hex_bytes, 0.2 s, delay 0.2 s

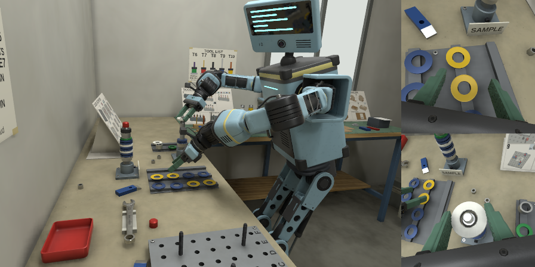R -76 256 1234, -57 70 -42, -59 0 81, 50. L -90 401 987, -71 70 8, 11 0 99, 67. Base. Camera 463, 1 26 97, 100 -4 0

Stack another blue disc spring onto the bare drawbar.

6E07FF91B800800800A827757FB88D80080080063A800800800
